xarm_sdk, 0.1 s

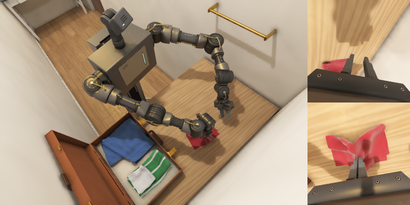R 655 15 835, 7 -2 -100, 23 97 0, 2. L 693 198 866, 49 -25 -84, 87 2 50, 29. Base. Camera 749 -359 1927, -41 28 -87, 74 66 -14
right.set_servo_cartesian([654.9, 15.3, 834.8, 180.0, 4.0, 166.8])
right.set_gripper_position(15)
left.set_servo_cartesian([692.8, 197.9, 865.5, 149.1, 13.1, 83.5])
left.set_gripper_position(225)
base.move(0.0, 0.0, 0.0)

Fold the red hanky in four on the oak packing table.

right.set_servo_cartesian([655.0, 14.4, 852.6, 179.9, 4.0, 166.8])
right.set_gripper_position(0)
left.set_servo_cartesian([692.4, 197.6, 864.9, 149.0, 13.1, 83.5])
